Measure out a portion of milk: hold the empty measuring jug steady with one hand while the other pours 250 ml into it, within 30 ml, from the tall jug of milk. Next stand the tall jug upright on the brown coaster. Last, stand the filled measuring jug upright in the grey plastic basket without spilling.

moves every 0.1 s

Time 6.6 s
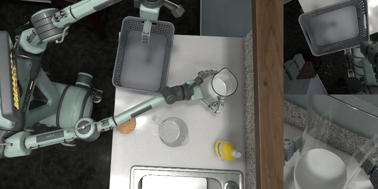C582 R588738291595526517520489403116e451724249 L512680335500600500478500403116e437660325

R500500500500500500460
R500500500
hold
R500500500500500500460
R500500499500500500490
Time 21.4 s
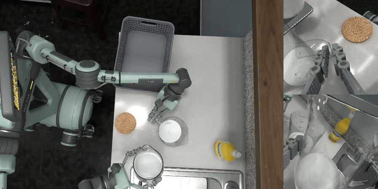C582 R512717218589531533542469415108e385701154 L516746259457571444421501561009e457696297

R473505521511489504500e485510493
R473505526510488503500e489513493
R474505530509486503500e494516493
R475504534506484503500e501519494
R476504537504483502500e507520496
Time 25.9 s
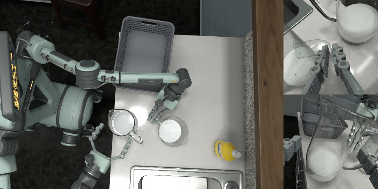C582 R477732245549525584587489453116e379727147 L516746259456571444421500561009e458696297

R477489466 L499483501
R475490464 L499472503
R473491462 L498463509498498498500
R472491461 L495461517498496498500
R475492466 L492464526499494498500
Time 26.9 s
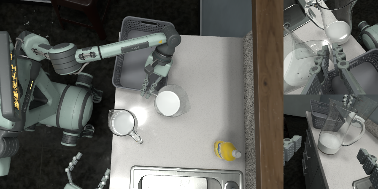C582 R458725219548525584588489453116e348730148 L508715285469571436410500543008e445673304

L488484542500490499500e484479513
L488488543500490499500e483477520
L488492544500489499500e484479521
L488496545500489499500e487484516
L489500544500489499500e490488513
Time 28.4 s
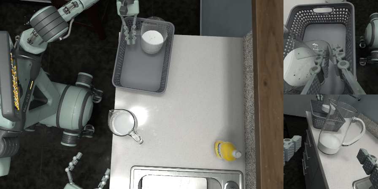C582 R458726219548525584588489453116e348730148 L494732342504570429400499493008e437659326

L500531500e511508501
L500525500
L500517500e509507496
L500512501e508507495
L500509501e505504498
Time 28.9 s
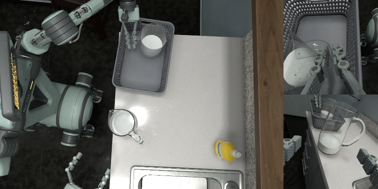C582 R458726219548525584588489453116e348730148 L494744342504570429400499493008e443664325

L499506500e502501499
L499503500
R500500500
hold
hold
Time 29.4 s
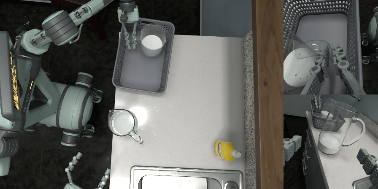C582 R458725219548525584588489453116e348730148 L494745342506571429400501494008e444664325

hold
hold
R501501500
hold
R501500500
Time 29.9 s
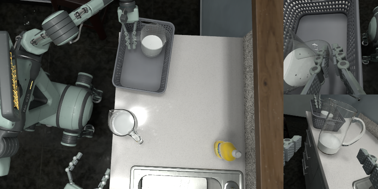C582 R458726219548525584588489453116e348730148 L494745342506571429400501493008e444664325

hold
hold
L500501500500500502520
hold
hold
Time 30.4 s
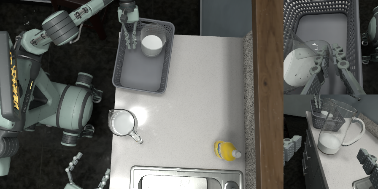C582 R458726219548525584588489453116e348730148 L494745342505571429400501494008e444664325

hold
hold
hold
hold
L500500500
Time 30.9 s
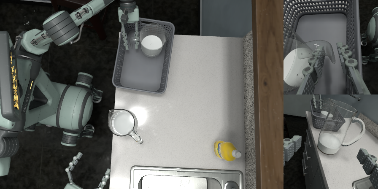C582 R458726219548525584588489453116e348730148 L494746342504571429400500493028e444664325

hold
hold
hold
hold
L500499501
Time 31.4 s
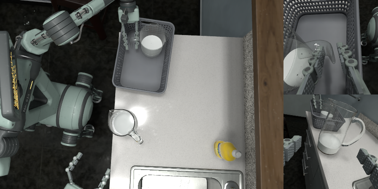C582 R458726219548525584588489453116e348730148 L494746342504571429400500493028e444665325

L499494506
L499487513
R500500500 L498479520
L498473525
L496468525
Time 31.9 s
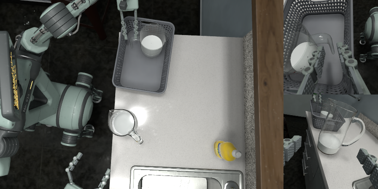C582 R458726219548525584588489453116e348730148 L493735352504571429400500493028e443663331

L495463522e487490515
L494458517e484489512
L492454513e484489509
L492452512e479486513
L492454511e476486517
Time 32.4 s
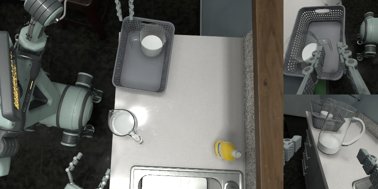C582 R458726219548525584588489453116e348730148 L489710361505571430400500493028e434656338

L493466508e483491513
L496478505e490495508
L500489502
hold
hold
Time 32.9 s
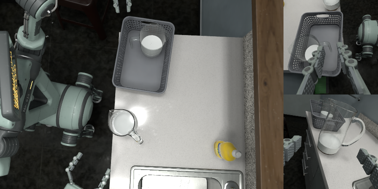C582 R458726219548525584588489453116e348730148 L488701363504571429400500493028e429653342

hold
hold
hold
hold
L501501499
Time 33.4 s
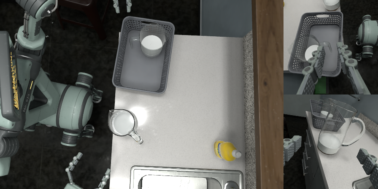C582 R458726219548525584588489453116e348730148 L488701363504571429400500493028e429653342

hold
hold
hold
hold
hold
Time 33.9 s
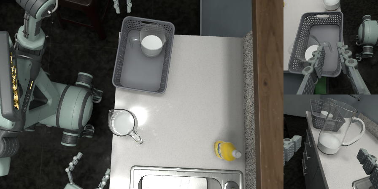C582 R458726219548525584588489453116e348730148 L488702363504571429400500494028e429654342

hold
hold
hold
hold
hold
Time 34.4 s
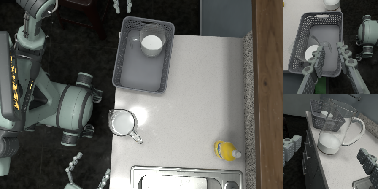C582 R458726219548525584588489453116e348730148 L488702363504571429400500494028e429653342

hold
hold
hold
hold
hold
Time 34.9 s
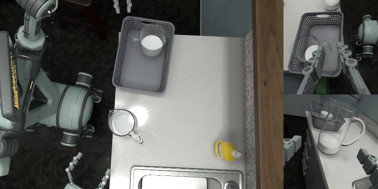C582 R458726219548525584588489453116e348730148 L488702363504571429400500494028e429653342

done
